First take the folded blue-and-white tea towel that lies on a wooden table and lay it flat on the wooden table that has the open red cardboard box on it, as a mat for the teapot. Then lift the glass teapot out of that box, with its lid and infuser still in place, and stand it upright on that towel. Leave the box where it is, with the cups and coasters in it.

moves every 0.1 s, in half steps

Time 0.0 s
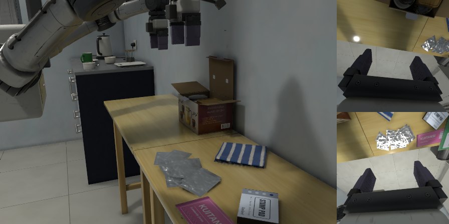C516 R511513458500600500533500406094e467482391 L490523560500600500533500405094e426489608

hold
B500500506
B500500520
B500500534
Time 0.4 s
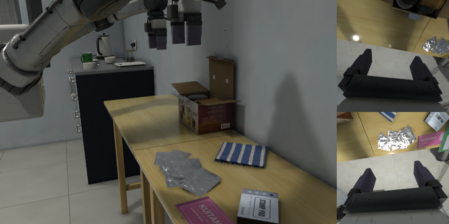C516 R512513463500600500536500407094e469482393 L488523564500600500536500407094e423489609

B500500538
B500500528
hold
hold
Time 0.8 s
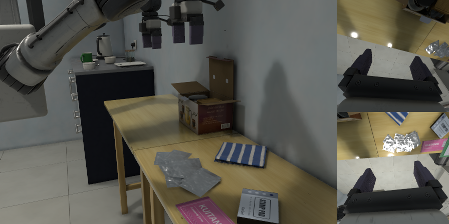C516 R513514473500600500542500409094e476482402 L483523572500600500542500409094e413489613

hold
hold
hold
hold
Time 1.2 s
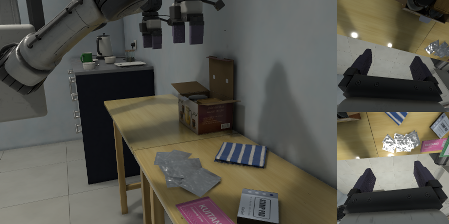C516 R513513473500600500542500409094e476482401 L483523571500600500542500409094e414489613

hold
R515520495502494501478 L486500520
R532542491501490503500 L468500543
R547564484503484503500 L456500562
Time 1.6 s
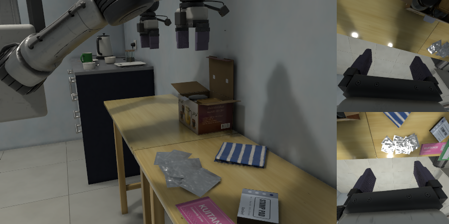C516 R518519471499600501547501412094e477484401 L479523577500600500542500409094e410490616

R555574481503480503500 L452500567
R560580479503480503500e518538499 L451500569
R562582480503480503500e517534505 L451500569
R565584478504478501500 L451500569
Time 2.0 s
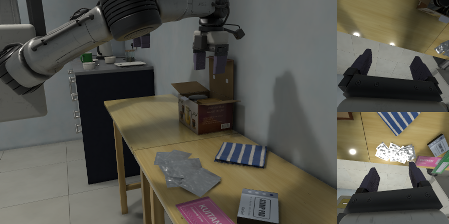C516 R531536467496600503559505420072e482492401 L468523592500600500542500409094e398493626

R563584478504478501500 L451500569e437506533
R563582478503478503500 L449498568
R562582480505478504500 L452500565
R564584480505478504500 L461500555
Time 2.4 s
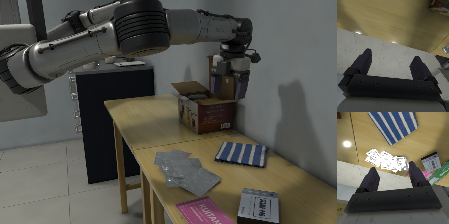C516 R544554462492600505571509431072e486502404 L458523606500600500542500409094e385495633

R564584480504478501500e525540534 L470500542
R564584480504478501500 L484500524
R562582480503478503500
R558586480503478503500
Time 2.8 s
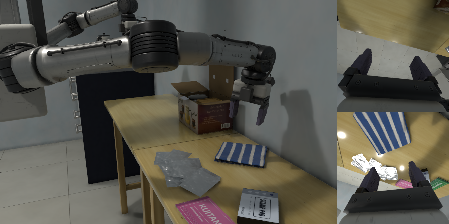C516 R557572458488599506581513443072e492512413 L455523610500600500542500409094e380497635

R552590484504476501500 L501500498
R536592491504478501500
R519588497503482503500e513554542
R507570499503486503500e505542530
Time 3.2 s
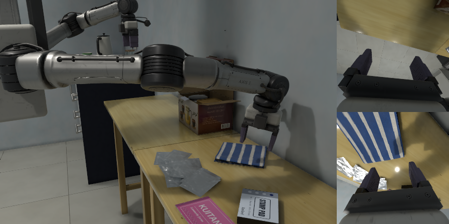C516 R563590456485599507589516457072e496525423 L455523610500600500542500409094e380497635

R503550499502490501500e505528519
R502526501
hold
hold
hold
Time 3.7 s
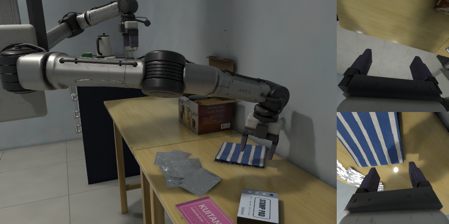C516 R563595456485599507590517459072e496529426 L455523610500600500542500409094e380497635

R504522501500502500500
R505544504
R500546506500502500500
R493530506
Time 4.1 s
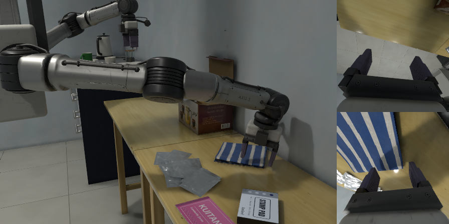C516 R564602456485599507589517458072e497533429 L455523610500600500542500409094e380497635

R488514504
R485504505
R490504504
R495510502
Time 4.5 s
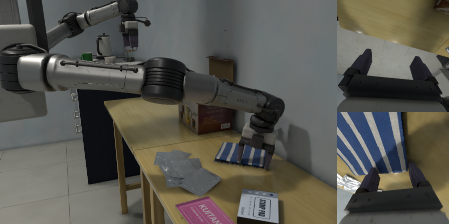C516 R561604457485599507589516458072e496533426 L455523609500600500542500409094e380497635

R499510502
hold
hold
R497506503498500499497
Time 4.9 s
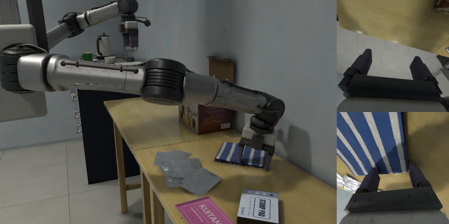C516 R561604457484598508589517458072e496534426 L455523609500600500542500409094e380497635

R494506504
R494504504496500499496
R494502504493500497500
R495500502486498497500
